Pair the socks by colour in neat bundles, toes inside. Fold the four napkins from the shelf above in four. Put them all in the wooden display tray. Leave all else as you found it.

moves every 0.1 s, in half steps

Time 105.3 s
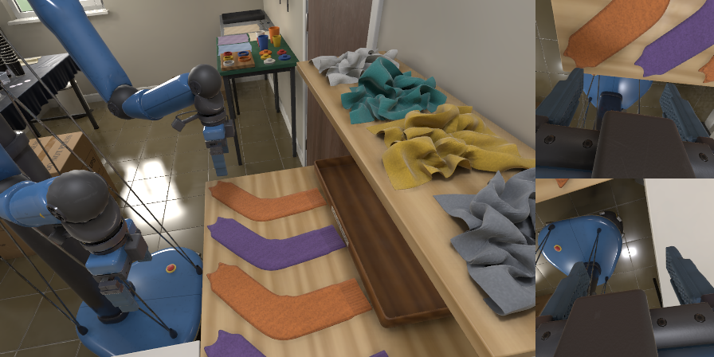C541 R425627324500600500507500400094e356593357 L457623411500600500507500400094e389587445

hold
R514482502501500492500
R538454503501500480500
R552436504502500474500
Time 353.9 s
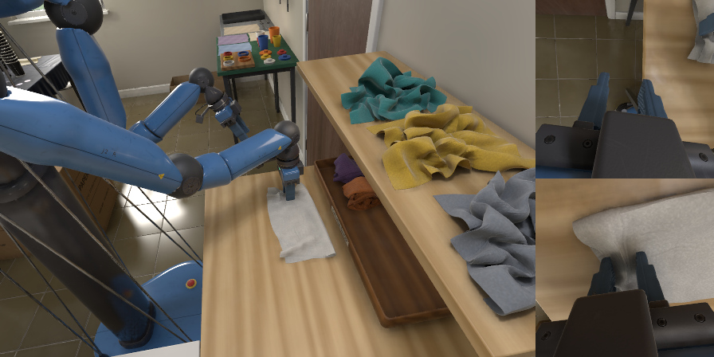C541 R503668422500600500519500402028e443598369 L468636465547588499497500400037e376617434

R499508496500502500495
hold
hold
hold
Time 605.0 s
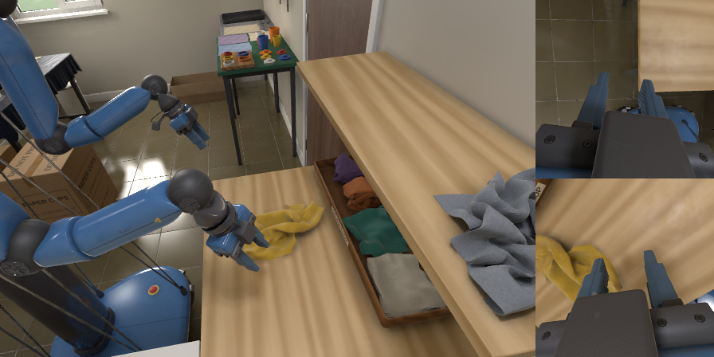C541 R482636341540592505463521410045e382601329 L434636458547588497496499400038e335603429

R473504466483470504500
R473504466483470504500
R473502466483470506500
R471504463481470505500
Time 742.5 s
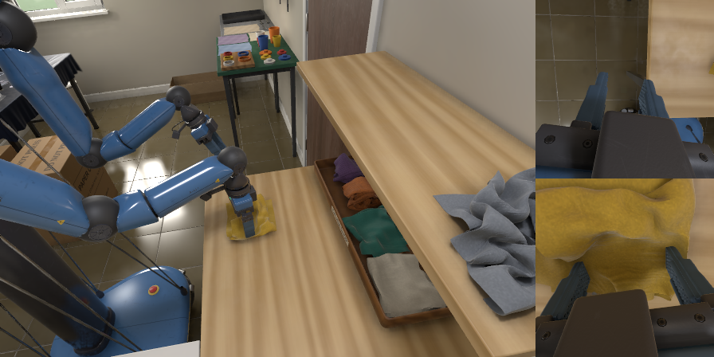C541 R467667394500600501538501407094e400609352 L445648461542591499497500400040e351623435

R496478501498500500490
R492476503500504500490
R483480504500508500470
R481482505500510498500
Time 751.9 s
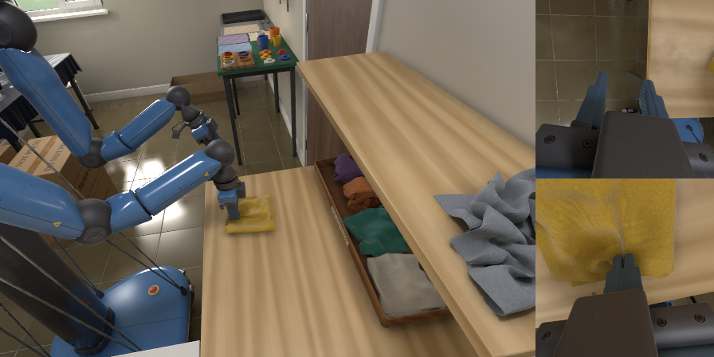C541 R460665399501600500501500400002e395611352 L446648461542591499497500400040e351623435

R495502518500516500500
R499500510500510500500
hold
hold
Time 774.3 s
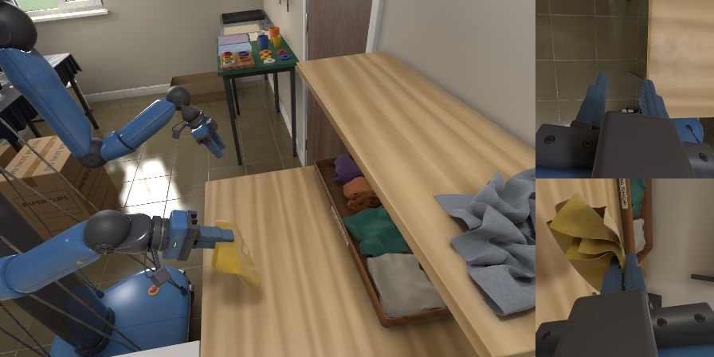C541 R469625346585547524545412513007e343622324 L446648461542591499497500400040e351623435

hold
hold
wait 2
B502500500
B507500500
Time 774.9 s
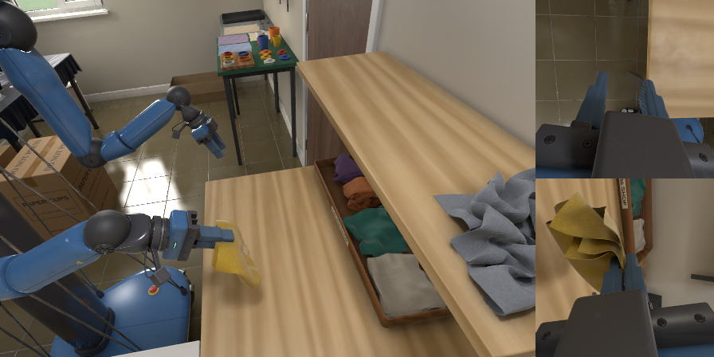C541 R469625346585547524545412513007e343622324 L446648461542591499497500400040e351623435

B514500500
L504502501 B521500500
B528500500
B532500501
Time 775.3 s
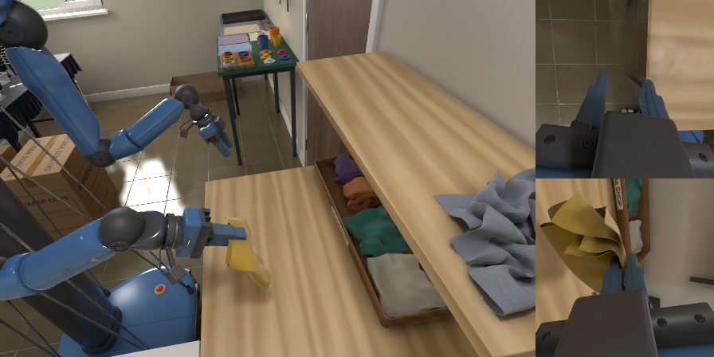C541 R477625347585547524545412513007e352622326 L454648463542591499497500400040e360623437

B535500501
B537500500
B537501500
B536501500
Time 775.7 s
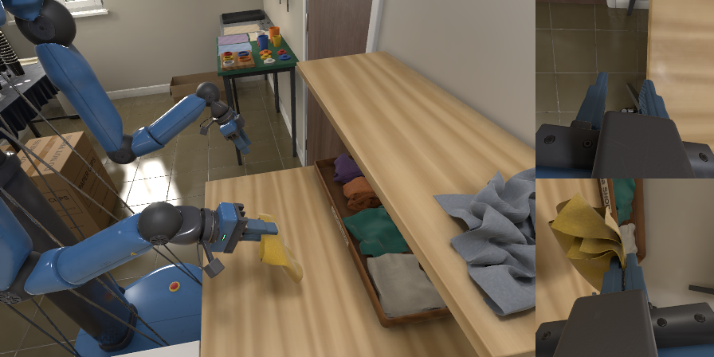C541 R494625350585547524545412513007e368622328 L470648465542591499497500400040e376623439

B534500500
B530500500
B525500501
B519500501
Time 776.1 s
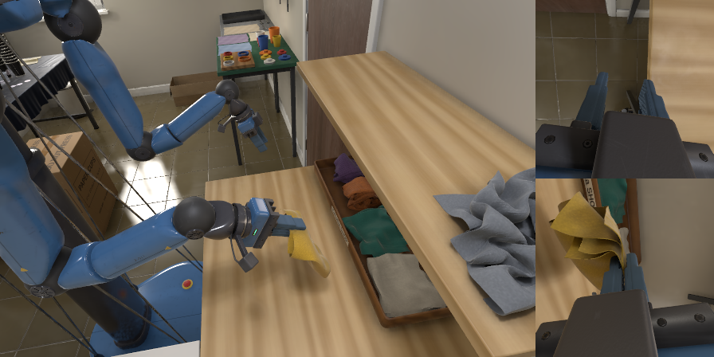C541 R507625352585547524545412513007e382622330 L483649467542591499497500400040e389623441

B512500500
B505500500
hold
hold
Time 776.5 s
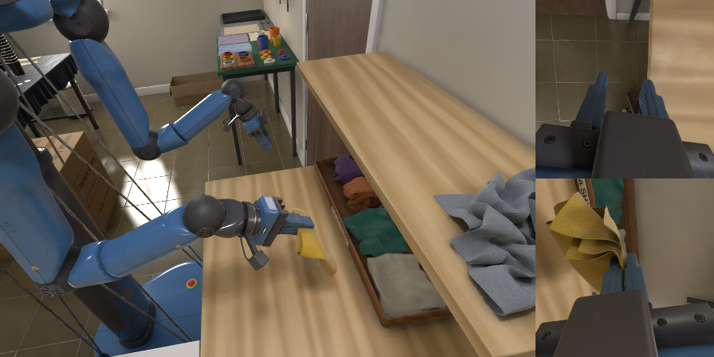C541 R511625353585547524545412514007e385622330 L487649468542591499498500400040e393623441

hold
hold
hold
hold
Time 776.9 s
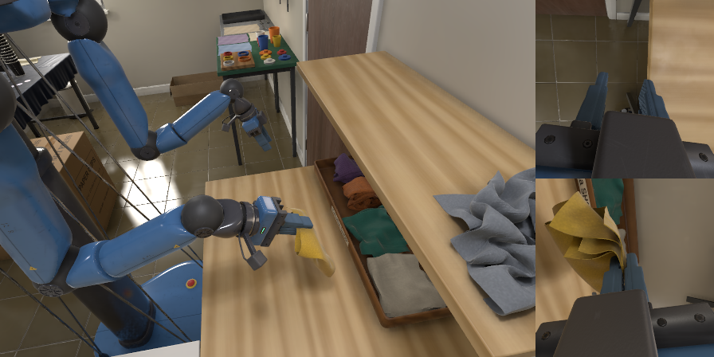C541 R510625353585547524545412513007e385622330 L487648468542591499498500400040e392623441

hold
R533492485 L504490474499508496500
R567488469 L509482449497516493500
R580488463500500498500 L513482441497520493500
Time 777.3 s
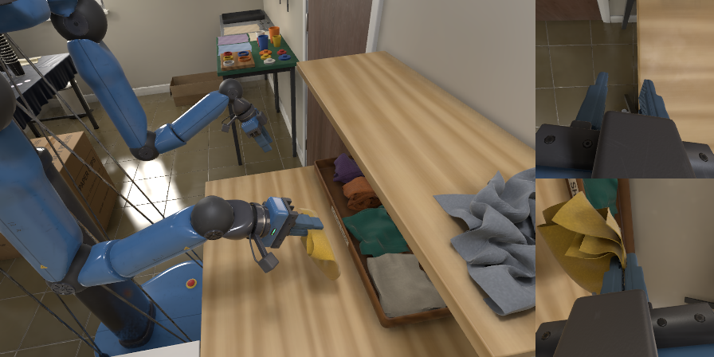C541 R518623349585547525545412514007e393623331 L488646462544590496492499400040e392623441

R580488463 L513482441497520492500
R578486465 L510480443497520492500
R575486469502502500500 L510478443495518491500
R576492481502502498500 L510480443495518491500
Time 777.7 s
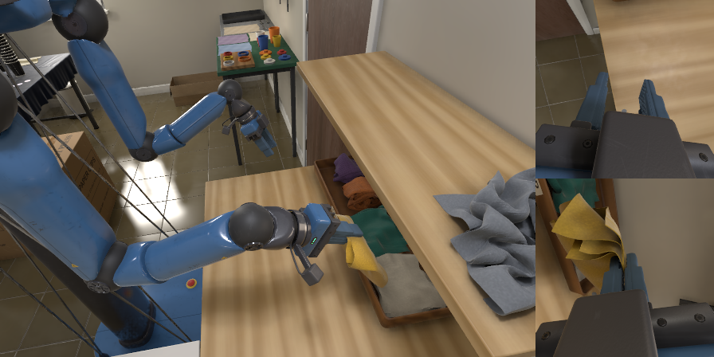C541 R534621342585546525544411513007e411622331 L490643451548587488478498402040e391623440

R578500493501500496500 L510480443497520492500
R579504497 L511480441497520492500
R579504499500500498500 L513480441495520491500
R577504501501500496500 L510480443495520491500
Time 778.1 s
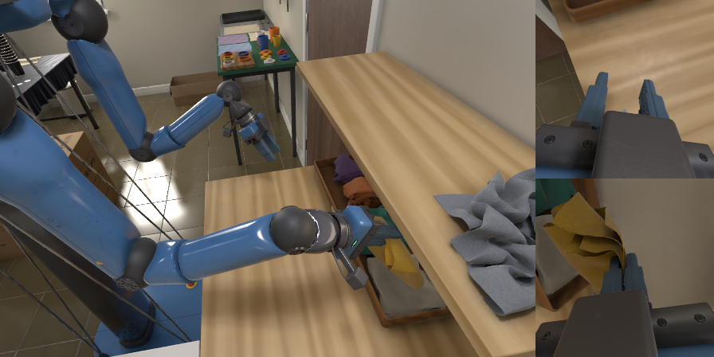C541 R554621340586544525542410512007e426619330 L493638436551583477462498407040e391623439

R575504501 L510480443497520492500
R564508503500500500500 L508480443497518492500
R551510507499500504500 L508480443495518493500
R545512509 L509480441495520493500
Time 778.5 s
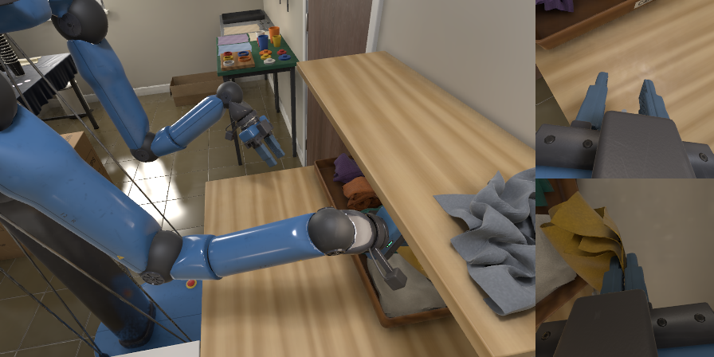C541 R567623341586543525542410512007e439614330 L495634425552580469451498413040e393623439

R545510509497502504500 L511480441497520492500
R546510507497502506500 L510480443497520492500
R544510506499500506500 L508480447495518491500
R526506504 L505488468497510495500
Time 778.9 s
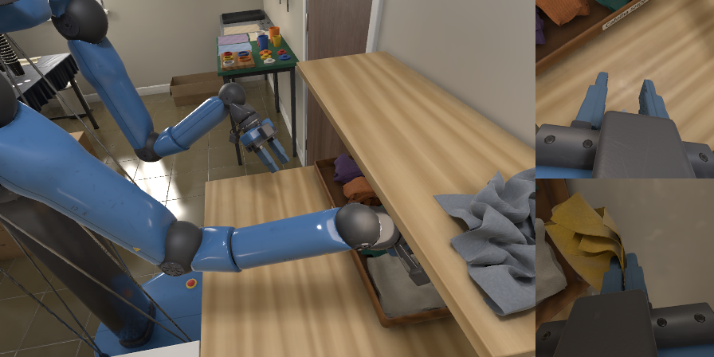C541 R579626343585547524545412513007e449609330 L497629410551575458437500422040e397622438

L501496490
L498498500
hold
hold
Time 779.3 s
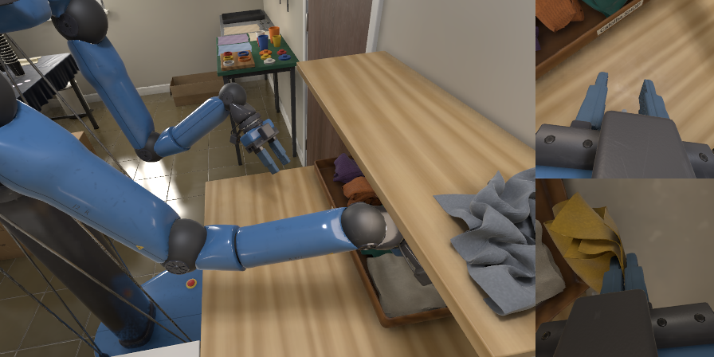C541 R579626343585547524546412513007e450608330 L497629409551574457436500423040e397622438

hold
hold
R500500500
hold
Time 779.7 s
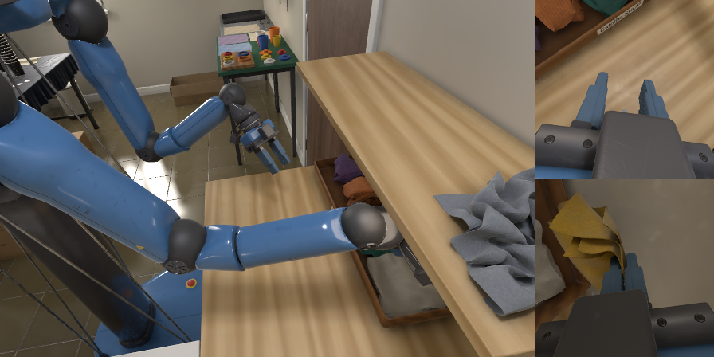C541 R580626343585547524546412513007e450608330 L498629409551574457436499423040e397622438

hold
hold
hold
hold
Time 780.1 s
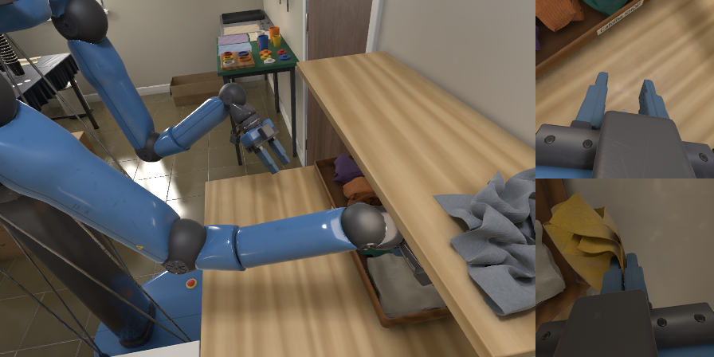C541 R579626343585547524546412513007e450608330 L497629409551574457436499423040e397622438

hold
hold
hold
hold
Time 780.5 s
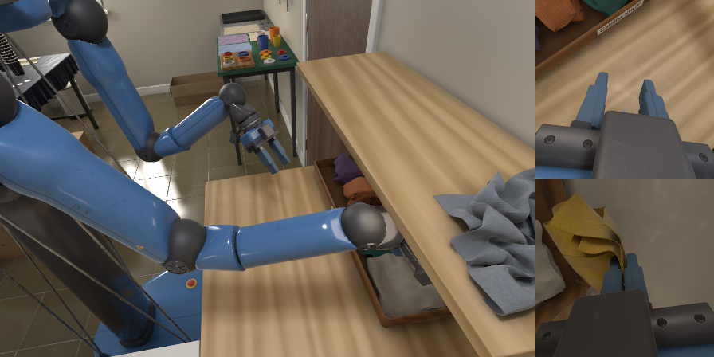C541 R579626343585547524546412513007e450608330 L497629409551574457436499423040e397622438

hold
R512516504500500502500
R523530505497500504500
R527536506497500504500
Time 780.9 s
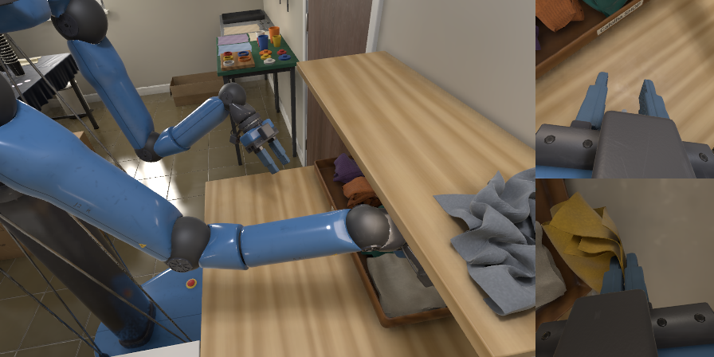C541 R582629343584548524547413513007e453606331 L497629409551574457436500423040e397622438

R525536506499500504500
R512528504499500504500
R498520500499500504500
R492520499499500506500
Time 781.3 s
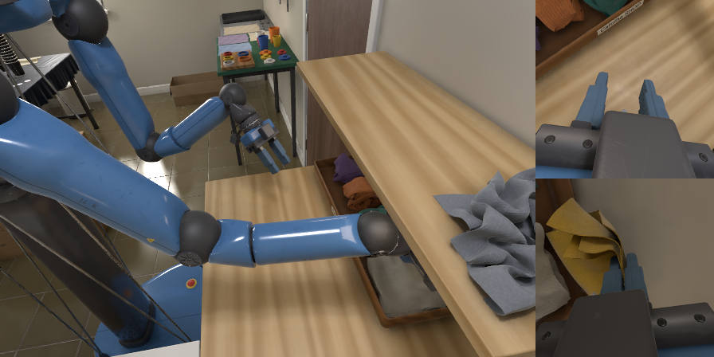C541 R585636344583551524549414514007e457603331 L498629409551574457436499423040e397622438

R490522499497500506500
R484522498
R478524497500500502500
R477522495500500502500
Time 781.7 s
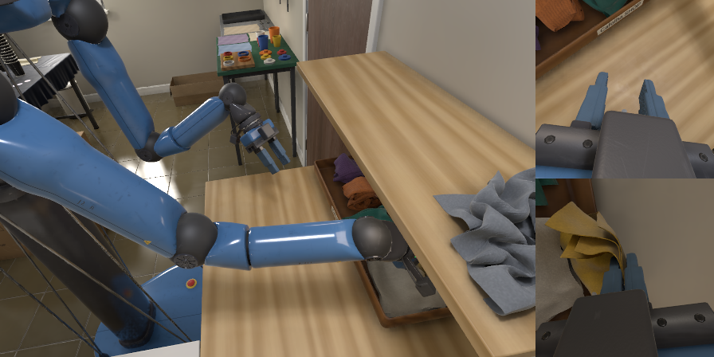C541 R582641344581554524551416515007e454605331 L498629409551574457436499423040e397622438

R476520497500500502500
R476520497500500502500
R476520497
R478518497500500502500
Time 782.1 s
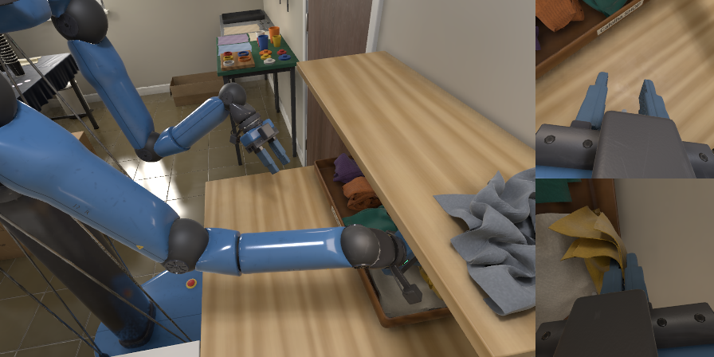C541 R577646343580555523553416515007e450608331 L497629409551574457436499423040e397622438

R478520497
R478518497500500502500
R478518497
R478518497
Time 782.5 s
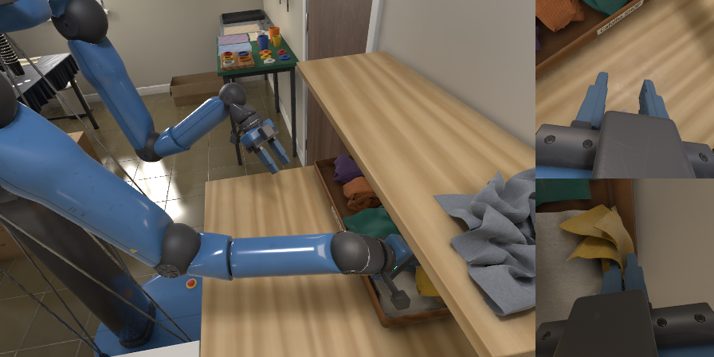C541 R572650342580556523554417515007e445611331 L498629409551574457436499423040e397622438

R478514497
R478514497
R480514497
R480514497
